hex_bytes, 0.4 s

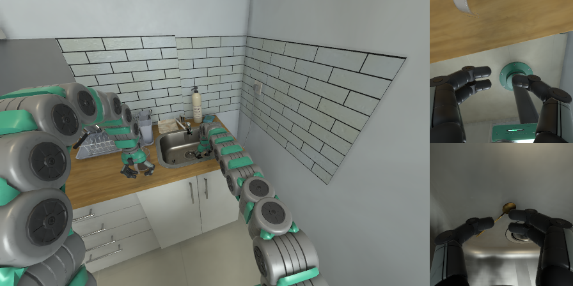R -85 777 890, -13 96 25, -89 -1 -45, 20, tips 0 -19 130, 12 18 131, -12 18 131. L -329 556 506, 0 100 0, 100 0 9, 30, tips 0 25 130, 12 -23 131, -12 -23 131. Camera 797, 0 60 80, 100 0 0

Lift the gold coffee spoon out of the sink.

8157F28C68047C37C2D74800800800800800800800800800800801800800800800C38800800800800800800800800800
